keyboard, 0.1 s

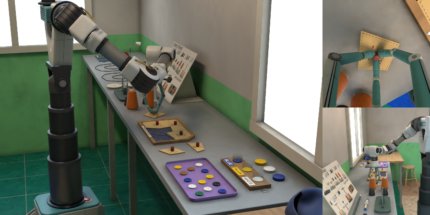R -37 737 2319, 0 100 -1, -81 -1 -59, 9, tips 0 -9 199, 9 5 199, -11 7 199. Base. Camera 758, 0 30 96, 100 0 0

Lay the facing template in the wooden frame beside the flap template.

> r1 z7 index -1 -1 -1 middle 2 -1 -1
